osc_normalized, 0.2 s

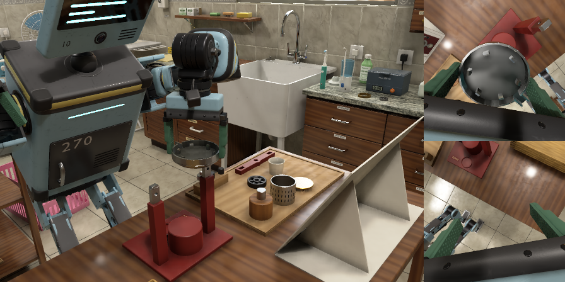R 371 -284 324, 30 30 -90, 70 -71 -1, 110. L 571 30 246, 3 -6 -100, -82 -58 1, 104. Base. Camera 1143 -431 577, -69 61 -39, 67 74 -2

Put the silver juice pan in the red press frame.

[0.000, 0.000, 0.000, 0.000, 0.000, 0.000, -1.00, 0.002, -0.168, -0.150, -0.001, 0.001, -0.022, -0.70, 0.000, 0.000, 0.000]
